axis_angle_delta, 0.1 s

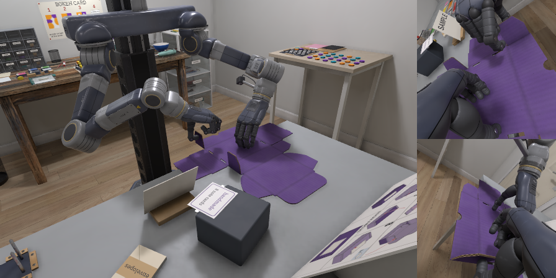R 467 -26 37, 6 17 -98, 33 93 18, 29, tips 16 16 107, 16 77 107, 6 44 74, -10 40 66, -21 39 60. L 543 87 17, 1 0 -100, -22 97 0, 53, tips 15 -13 125, 21 -81 125, 4 -80 125, -12 -81 122, -28 -82 110. Base. Camera 1104 -466 473, -71 50 -50, 60 80 -5

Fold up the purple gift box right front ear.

right position: 0.2 2.8 -0.6; rotation: -0.93 0.36 0.00 5.7; gripper: 2.9; thumb: 0.0 0.1 -0.1; index: 0.0 0.1 0.0; middle: 0.0 0.0 0.1; ring: 0.0 0.0 0.0; little: 0.0 0.0 0.0
left position: 0.0 0.1 -2.1; rotation: -0.80 0.39 -0.47 0.8; gripper: 3.7; thumb: -0.2 -1.1 0.0; index: 0.1 0.1 0.1; middle: -0.1 -0.3 0.1; ring: 0.0 0.0 0.0
base: 0.0 0.0 0.0
